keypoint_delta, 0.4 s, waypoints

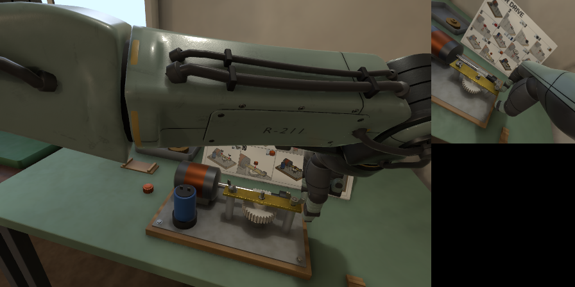R 188 287 322, 1 100 0, 26 -1 96, 14, tips 19 33 149, 20 81 150, 8 52 89, -13 48 79. Camera 410, 3 47 88, 100 -7 0

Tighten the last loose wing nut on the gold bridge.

R464501491500500504498500495t500500500i501495499m500500500r500500500
